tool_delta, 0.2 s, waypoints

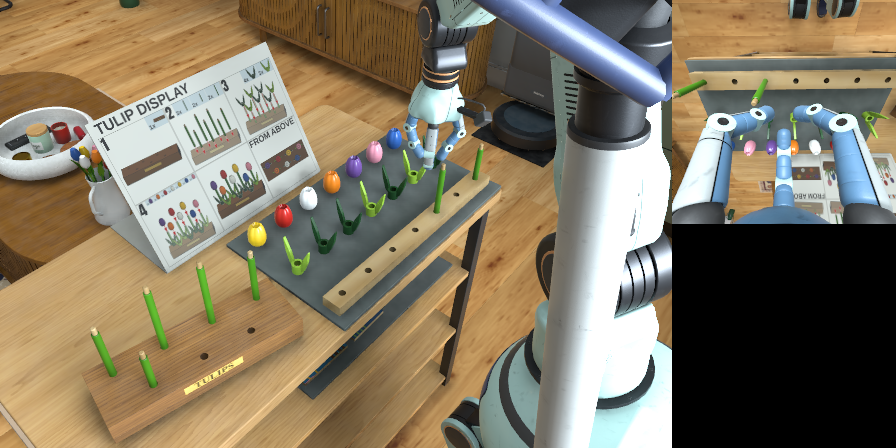R 169 643 875, 0 100 -1, -95 0 -30, 26, tips 0 -21 146, 18 10 146, -18 10 147. Base. Camera 833, 0 68 73, 100 0 0

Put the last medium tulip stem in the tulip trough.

R482460519501499499499t500500500i500500500m500500500 B500500500
